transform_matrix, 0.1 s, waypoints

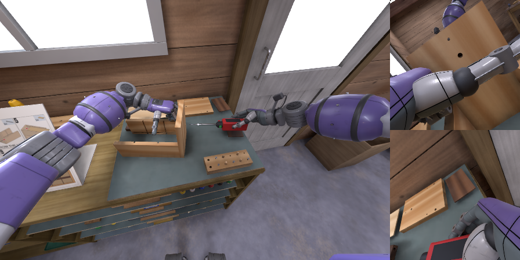R 564 -168 91, -10 89 -45, 91 -10 -41, 35, tips 4 19 123, 22 68 125, 5 72 125, -12 75 122. L 563 86 84, -1 -41 -91, 2 91 -41, 9, tips 123 -19 41, 20 -42 64, 6 -45 60, -11 -52 75. Base. Head 0 49. Camera 160 0 501, 66 0 -75, 0 -100 0
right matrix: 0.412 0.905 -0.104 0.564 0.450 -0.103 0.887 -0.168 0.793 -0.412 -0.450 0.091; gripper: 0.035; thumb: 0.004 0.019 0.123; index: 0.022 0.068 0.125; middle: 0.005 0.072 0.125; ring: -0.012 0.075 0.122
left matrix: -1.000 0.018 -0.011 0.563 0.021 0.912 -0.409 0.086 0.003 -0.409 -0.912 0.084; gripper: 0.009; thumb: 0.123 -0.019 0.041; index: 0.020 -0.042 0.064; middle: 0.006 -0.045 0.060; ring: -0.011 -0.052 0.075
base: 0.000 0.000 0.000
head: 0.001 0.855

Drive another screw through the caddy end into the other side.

right matrix: 0.412 0.905 -0.104 0.565 0.449 -0.102 0.887 -0.168 0.793 -0.412 -0.449 0.092; gripper: 0.021; thumb: 0.013 0.057 0.111; index: 0.020 0.049 0.118; middle: 0.004 0.060 0.122; ring: -0.012 0.068 0.121
left matrix: -1.000 0.016 -0.007 0.563 0.018 0.914 -0.406 0.086 0.000 -0.406 -0.914 0.085; gripper: 0.008; thumb: 0.124 -0.019 0.041; middle: 0.006 -0.044 0.060; ring: -0.011 -0.051 0.074
head: -0.002 0.852
